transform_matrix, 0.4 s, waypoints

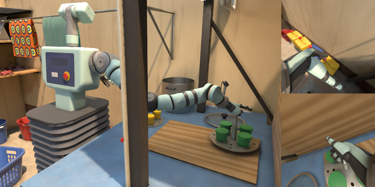R 300 -839 919, 86 -14 -50, -37 -84 -40, 0, tips 56 79 67, 19 40 51, 4 40 51. L 435 81 929, 44 -57 -70, -47 -81 36, 81, tips 13 10 103, 18 -89 104, 3 -90 105. Base. Camera -728 -906 1298, 82 50 -29, 52 -86 -2
right matrix: 0.361 -0.369 0.857 0.300 -0.530 -0.837 -0.137 -0.839 0.767 -0.405 -0.497 0.919; gripper: 0.000; thumb: 0.056 0.079 0.067; index: 0.019 0.040 0.051; middle: 0.004 0.040 0.051
left matrix: 0.765 -0.468 0.442 0.435 -0.167 -0.807 -0.567 0.081 0.622 0.360 -0.695 0.929; gripper: 0.081; thumb: 0.013 0.010 0.103; index: 0.018 -0.089 0.104; middle: 0.003 -0.090 0.105
base: 0.000 0.000 0.000

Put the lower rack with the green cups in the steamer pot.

right matrix: 0.352 -0.368 0.860 0.299 -0.538 -0.832 -0.136 -0.839 0.766 -0.415 -0.491 0.923; thumb: 0.054 0.081 0.066; index: 0.019 0.042 0.047; middle: 0.004 0.041 0.048
left matrix: 0.765 -0.468 0.442 0.435 -0.167 -0.807 -0.566 0.080 0.622 0.359 -0.696 0.929
